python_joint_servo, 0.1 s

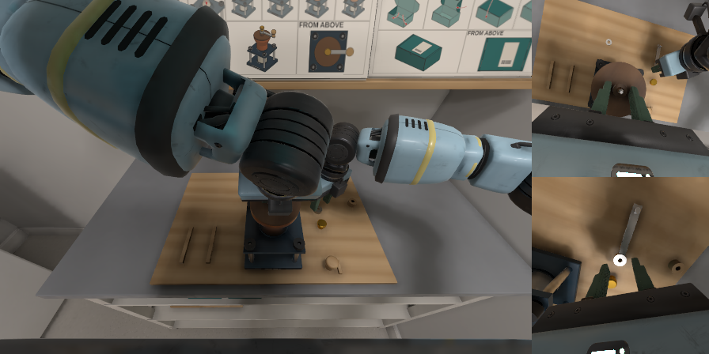R joints 113 34 -100 97 88 -80 -150, 509 -159 904, 0 0 -100, 54 -84 0, 40. L joints 145 9 -104 118 89 -76 -71, 406 -19 1061, 44 0 -90, 1 -100 0, 32. Torso joints 438. Base. Head 0 46. Camera 177 0 1351, 70 0 -72, 0 -100 0
right.servo_j([1.968, 0.596, -1.745, 1.696, 1.544, -1.399, -2.612])
right.gripper.move(0.040)
left.servo_j([2.536, 0.150, -1.815, 2.054, 1.560, -1.320, -1.243])
left.gripper.move(0.032)
torso.move(0.438)
base.move(0.000, 0.000, 0.000)
head.move(0.001, 0.798)

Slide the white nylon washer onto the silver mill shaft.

right.servo_j([1.965, 0.596, -1.746, 1.695, 1.542, -1.397, -2.613])
left.servo_j([2.538, 0.151, -1.811, 2.053, 1.564, -1.322, -1.245])
head.move(0.001, 0.796)
